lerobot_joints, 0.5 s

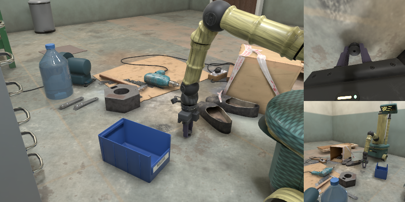R joints -16 70 -4 97 18 15 -25, 531 107 15, -1 0 -100, 37 -93 -1, 30. Torso joints 22. Camera -181 772 675, 74 -49 -46, -56 -83 -2
{"j1.pos": -15.9, "j2.pos": 69.5, "j3.pos": -4.4, "j4.pos": 97.2, "j5.pos": 17.7, "j6.pos": 14.5, "j7.pos": -24.6, "grip.pos": 27, "t1.pos": 21.5}

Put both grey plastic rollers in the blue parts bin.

{"j1.pos": -20.2, "j2.pos": 60.1, "j3.pos": -6.2, "j4.pos": 102.6, "j5.pos": 17.7, "j6.pos": 18.9, "j7.pos": -21.6, "grip.pos": 0, "t1.pos": 21.4}
